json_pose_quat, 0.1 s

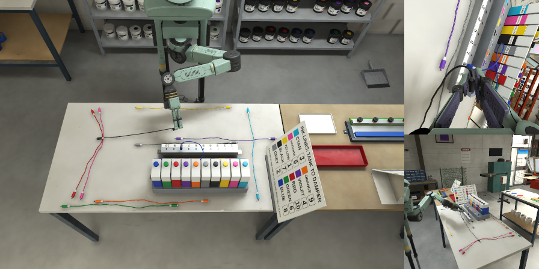R 731 -17 128, 76 19 -62, 56 32 77, 12. Base. Camera 1556 51 1434, -51 4 -86, 3 100 3
{"arm": {"position": [0.731, -0.017, 0.128], "rotation": [0.295, 0.492, 0.755, 0.317], "gripper": 0.012}, "base": [0.000, 0.000, 0.000]}

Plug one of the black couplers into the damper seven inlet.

{"arm": {"position": [0.735, 0.002, 0.133], "rotation": [0.251, 0.626, 0.601, 0.429], "gripper": 0.000}}
